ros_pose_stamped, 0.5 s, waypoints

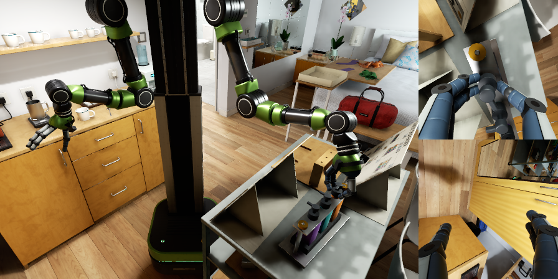R 302 -482 198, 45 -45 -77, 74 -29 61, 126, tips 0 -75 146, 12 74 147, -12 74 147. L 525 590 161, -1 0 -100, 96 27 -1, 26, tips 0 22 146, 12 -22 147, -12 -20 147. Base. Camera 1130 156 744, -85 1 -53, 1 100 0
right_pose: {position: {x: 0.3018, y: -0.4820, z: 0.1977}, orientation: {x: 0.800, y: 0.494, z: 0.079, w: 0.331}}
right_gripper: {position: 0.1261}
right_thumb: {thumb_x: 0.0000, thumb_y: -0.0749, thumb_z: 0.1456}
right_index: {index_x: 0.0115, index_y: 0.0737, index_z: 0.1467}
right_middle: {middle_x: -0.0115, middle_y: 0.0737, middle_z: 0.1467}
left_pose: {position: {x: 0.5245, y: 0.5899, z: 0.1608}, orientation: {x: -0.606, y: -0.796, z: 0.003, w: 0.004}}
left_gripper: {position: 0.0259}
left_thumb: {thumb_x: 0.0000, thumb_y: 0.0220, thumb_z: 0.1458}
left_index: {index_x: 0.0115, index_y: -0.0218, index_z: 0.1469}
left_middle: {middle_x: -0.0115, middle_y: -0.0200, middle_z: 0.1465}
base: {forward: 0.0000, left: 0.0000, turn_left: 0.000}

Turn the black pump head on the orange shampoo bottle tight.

right_pose: {position: {x: 0.3018, y: -0.4814, z: 0.1979}, orientation: {x: 0.800, y: 0.494, z: 0.079, w: 0.330}}
right_index: {index_x: 0.0115, index_y: 0.0736, index_z: 0.1468}
right_middle: {middle_x: -0.0115, middle_y: 0.0736, middle_z: 0.1468}
left_pose: {position: {x: 0.5240, y: 0.5903, z: 0.1601}, orientation: {x: -0.967, y: -0.257, z: -0.001, w: 0.003}}
left_gripper: {position: 0.0081}
left_thumb: {thumb_x: 0.0000, thumb_y: 0.0172, thumb_z: 0.1435}
left_index: {index_x: 0.0115, index_y: -0.0178, index_z: 0.1452}
left_middle: {middle_x: -0.0115, middle_y: -0.0161, middle_z: 0.1447}
